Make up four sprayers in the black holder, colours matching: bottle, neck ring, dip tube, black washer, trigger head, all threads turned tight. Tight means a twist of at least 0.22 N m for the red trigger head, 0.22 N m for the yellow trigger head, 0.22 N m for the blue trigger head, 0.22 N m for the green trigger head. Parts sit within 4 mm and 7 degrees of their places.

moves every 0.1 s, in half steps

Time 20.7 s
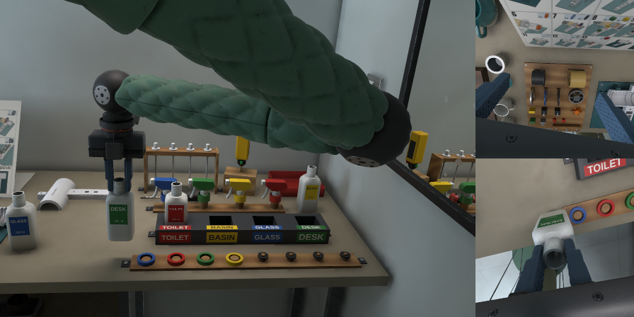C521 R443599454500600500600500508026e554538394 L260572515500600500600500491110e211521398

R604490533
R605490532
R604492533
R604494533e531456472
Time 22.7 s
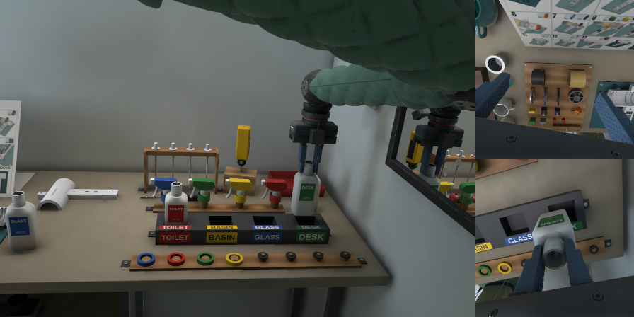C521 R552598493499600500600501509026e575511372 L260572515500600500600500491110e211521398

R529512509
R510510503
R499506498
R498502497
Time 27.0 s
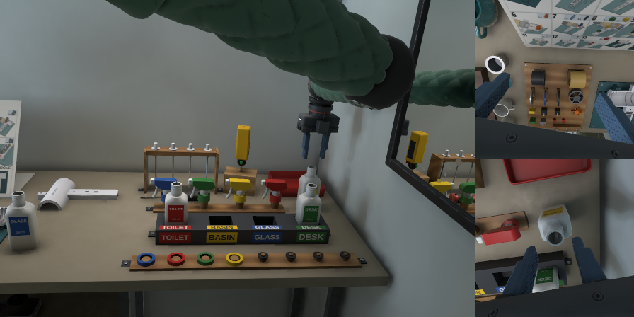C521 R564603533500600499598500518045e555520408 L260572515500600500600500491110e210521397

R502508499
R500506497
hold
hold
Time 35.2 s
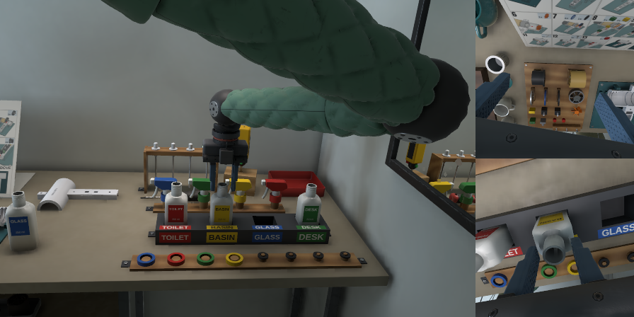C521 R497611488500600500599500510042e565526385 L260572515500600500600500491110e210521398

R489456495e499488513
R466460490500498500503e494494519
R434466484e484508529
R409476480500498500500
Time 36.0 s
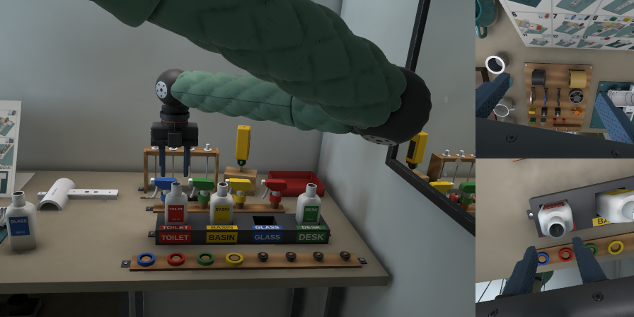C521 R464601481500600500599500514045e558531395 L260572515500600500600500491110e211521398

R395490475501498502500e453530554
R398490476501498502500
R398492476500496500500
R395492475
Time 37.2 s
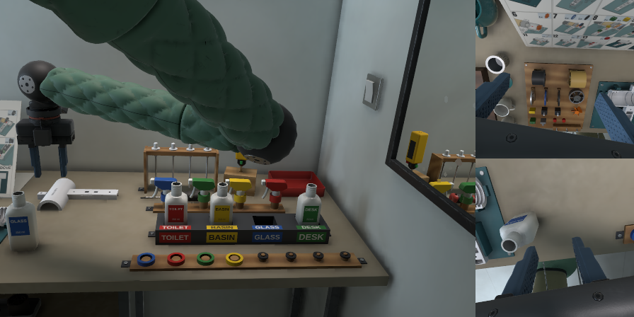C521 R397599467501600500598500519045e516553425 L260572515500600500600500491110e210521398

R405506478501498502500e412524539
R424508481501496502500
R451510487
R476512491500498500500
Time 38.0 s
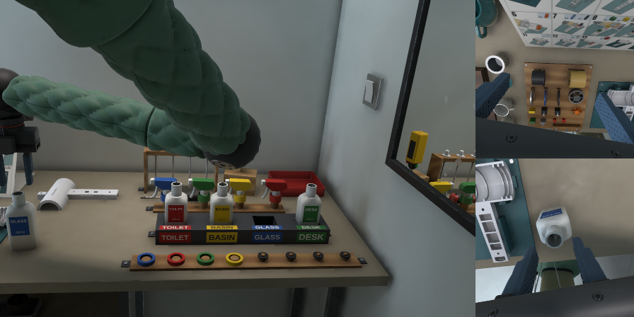C521 R379604463500600500598500522045e500559431 L260572515500600500600500491110e211521398

hold
hold
hold
R503498498
hold
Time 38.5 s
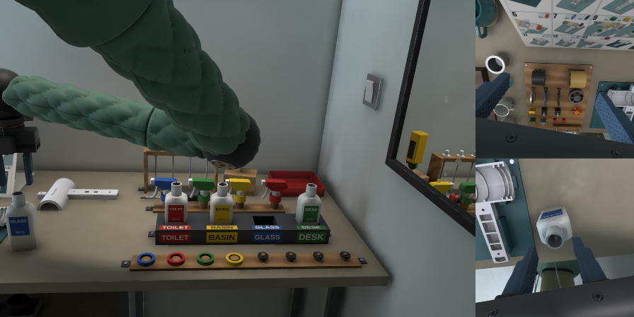C521 R378604463500600500598500522045e500559431 L260572515500600500600500491110e210521398

hold
R503498498
hold
hold
hold
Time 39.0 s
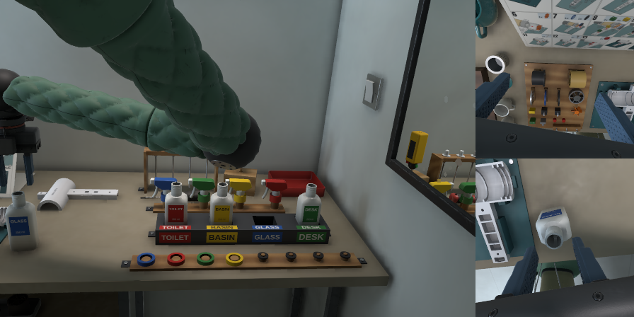C521 R379604463500600500598500522045e501559431 L260572515500600500600500491110e211521398

R502514496
R502532496500498500500
R502546496
R502548499
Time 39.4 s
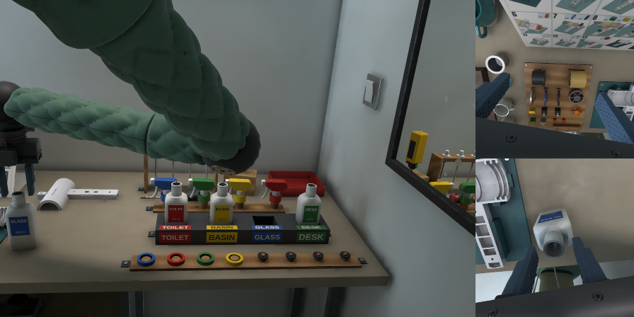C521 R379612463501600500597500523045e500561429 L260572515500600500600500491110e211521398

R502534499501500502500
R502516499
hold
hold
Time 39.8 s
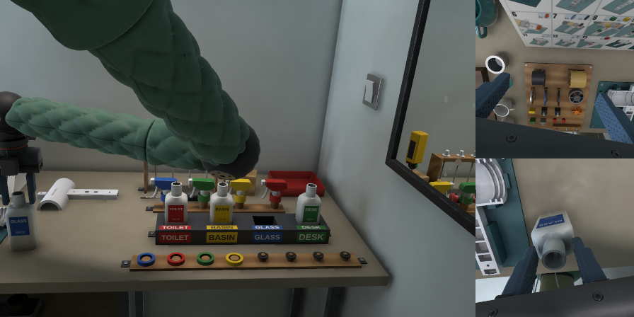C521 R379616463500600500597500523045e500563427 L260572515500600500600500491110e211521398

R502496496500500500479
hold
hold
R502498499
R502496499
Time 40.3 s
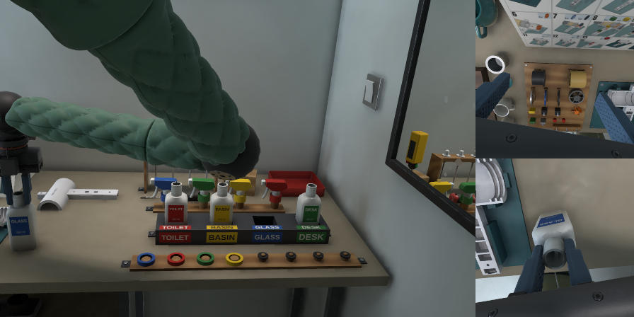C521 R379616463500600500597500523026e500563427 L260572515500600500600500491110e211521398

R502482499500500500497
R500464497e496484515
R503444498e498478521
R514428499e505474521
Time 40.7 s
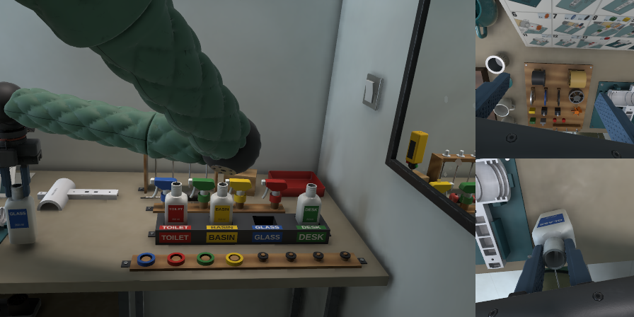C521 R379609463500600500597500523026e501560429 L260572515500600500600500491110e211521398

R541430502500502500500e530472508
R572438507e555466494
R594448506500502500500e574464483
R602454500e578464475
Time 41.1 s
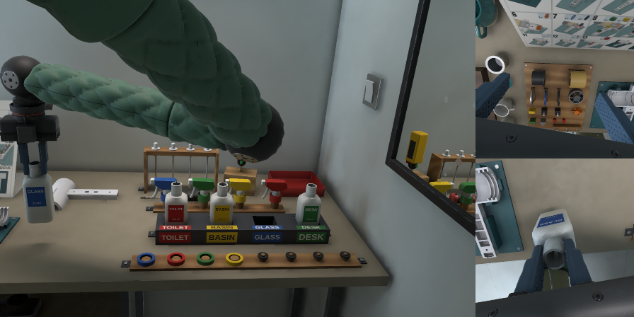C521 R390597464500600500598500522026e513552428 L260572515500600500600500491110e211521398

R602462494500502500500e580464466
R603464491e580462461
R605468488500502500500e581460455
R607470486500502500500
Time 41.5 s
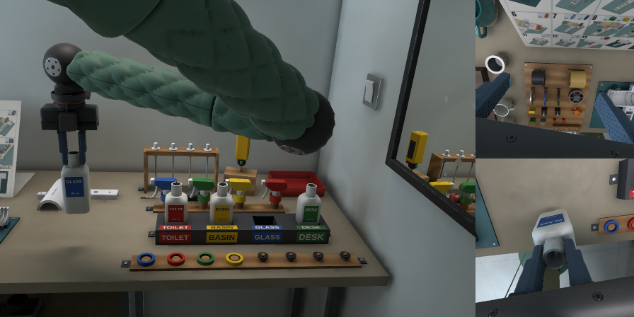C521 R415588463500600500598500520026e533544418 L260572515500600500600500491110e210521398

R604474486500502500500
R605476485499502498500
R607476484499502498500
R607478484500504500500
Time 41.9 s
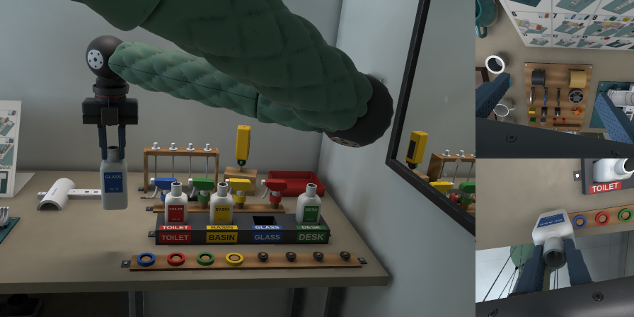C521 R438583460500600500598500519026e551534403 L260572515500600500600500491110e210521398

R609480487
R609482490e560444433
R607484494500502500500e553442437
R609486497
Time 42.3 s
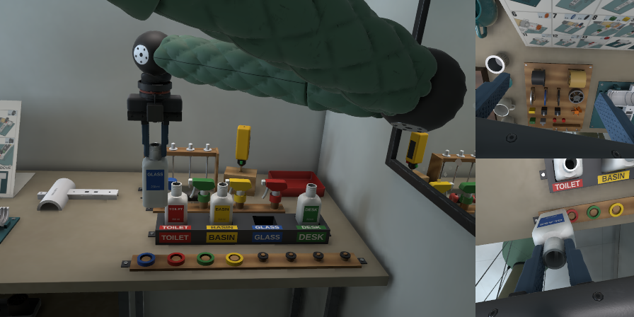C521 R462579458500600500599500517026e566521386 L260572515500600500600500491110e211521398

R608488502499502498500
R609490510499502498500
R607494518500502500500
R607498524500502500500
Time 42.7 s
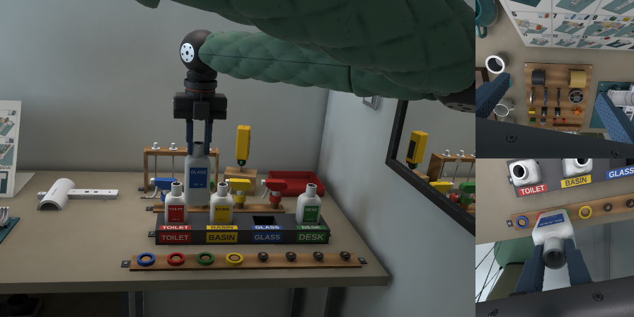C521 R485578461500600500599500515026e575511372 L260572515500600500600500491110e211521398

R604502533500504500500
R598506542
R592512551502502499500
R587518558e496500518
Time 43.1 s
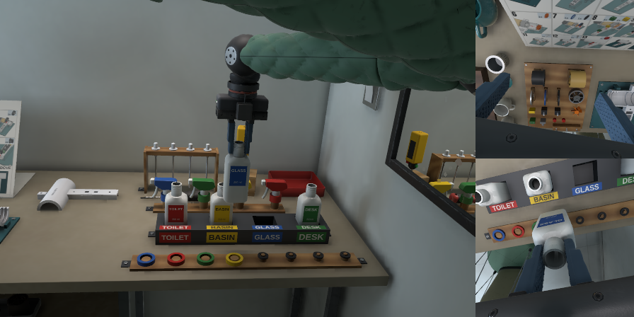C521 R505579469500600499599500513026e577506366 L260572515500600500600500491110e211521398

R579526564502502499500
R571534567
R560552565500502500500
R547564557
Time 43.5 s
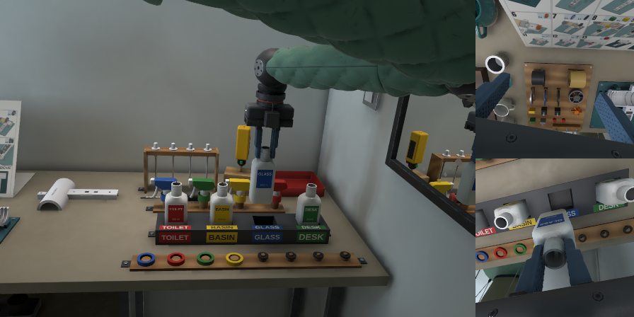C521 R524588486500600500599501512026e575509372 L260572515500600500600500491110e211521398

R529560536502502499500
R513550518
R504532505502502499500
R499518498
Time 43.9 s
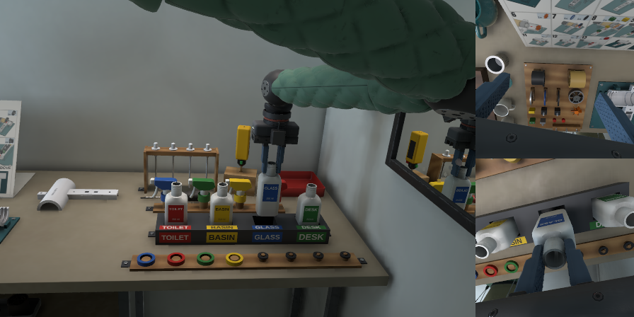C521 R528600491500600500599500511026e572515376 L261572515500600500600500491110e210521398

R498508497
R498506497
hold
hold
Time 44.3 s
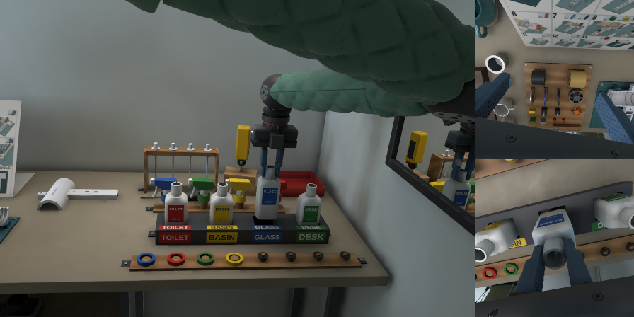C521 R527601491500600500599500510026e572515376 L260572515500600500600500491110e210521398

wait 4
R499496498
hold
R499496498
hold
hold
hold
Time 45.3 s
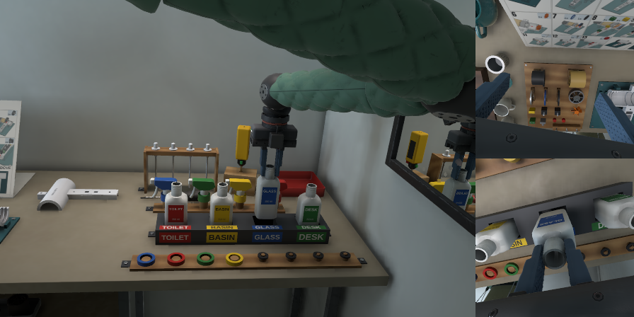C521 R527601491500600500599500510026e572515376 L260572515500600500600500491110e210521398

R500508497
R499520496500502500500
R499530496
R500534497
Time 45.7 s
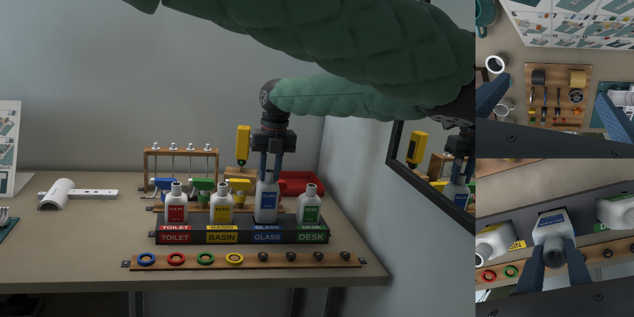C521 R527604491500600500600500510026e571517376 L260572515500600500600500491110e210521398

R500536500
R499536498
R500526497
R502516496
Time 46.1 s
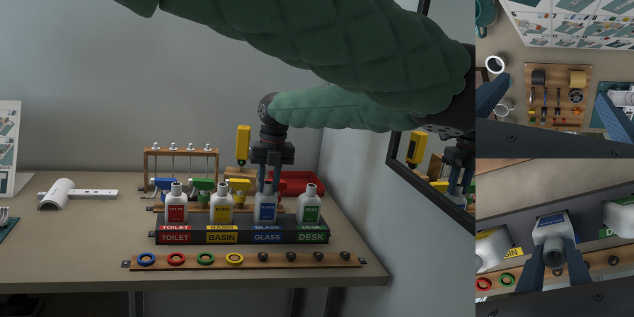C521 R527613491500600500600500510026e570520377 L260572515500600500600500491110e210521398

R500506497
hold
hold
R500498497
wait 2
R502498499500500500516
